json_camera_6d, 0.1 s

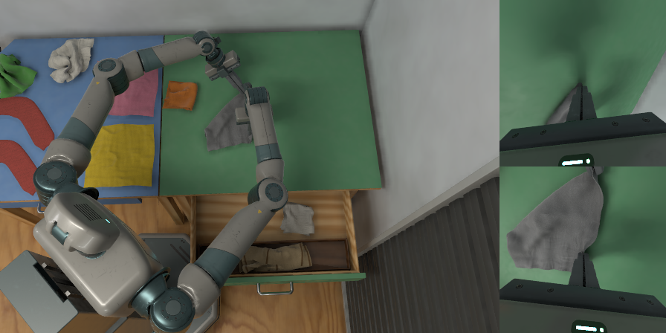R 4 -135 1668, -7 34 94, 98 -13 12, 2. L -28 -301 1709, 52 51 69, 85 -37 -37, 2. Base. Camera 2357, 1 -34 -94
{"right": {"position": [0.004, -0.135, 1.668], "rotation": [-0.161, -0.930, 0.330, 0.984, -0.126, 0.124], "gripper": 0.002}, "left": {"position": [-0.028, -0.301, 1.709], "rotation": [-0.067, -0.778, 0.624, 0.854, -0.368, -0.368], "gripper": 0.002}, "base": [0.000, 0.000, 0.000]}

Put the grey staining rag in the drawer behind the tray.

{"right": {"position": [0.003, -0.136, 1.663], "rotation": [-0.161, -0.928, 0.335, 0.985, -0.129, 0.116], "gripper": 0.001}, "left": {"position": [-0.028, -0.302, 1.706], "rotation": [-0.068, -0.778, 0.624, 0.853, -0.369, -0.368], "gripper": 0.001}, "base": [0.000, 0.000, 0.000]}
